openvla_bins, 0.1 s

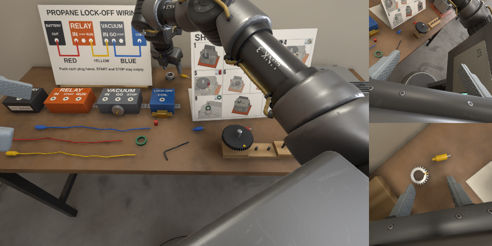R -52 -233 776, 15 30 94, 91 33 -25, 60. L -192 -16 200, 78 16 60, 47 48 -74, 110. Base. Camera 523, 0 -64 -77

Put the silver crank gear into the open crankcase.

127 124 131 137 115 109 140 128 128 128 128 128 128 255 128 128 128
